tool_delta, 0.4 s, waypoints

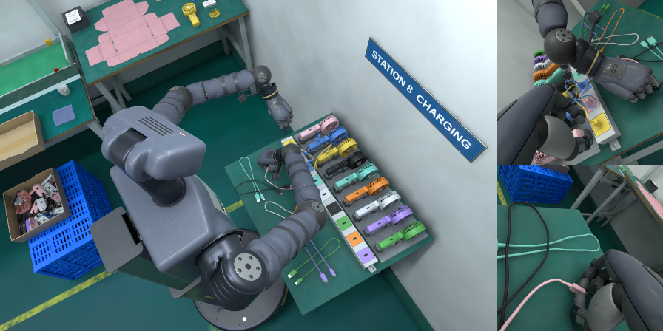R -81 1229 605, 1 100 1, -89 0 46, 0, tips 18 36 105, 19 54 106, 7 43 70, -10 40 62, -21 40 56. L -19 1076 723, 9 99 5, -48 0 88, 8, tips 15 -30 125, 16 -63 125, 6 -43 74, -10 -41 66, -21 -39 60. Base. Camera 1224, -12 88 45, 99 14 0

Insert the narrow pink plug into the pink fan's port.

R500499492500500500501t501512495i502490495m500500496r500500497l500500497 L502498494502499494501t500500499i500499500m500500500l500500500 B500500500
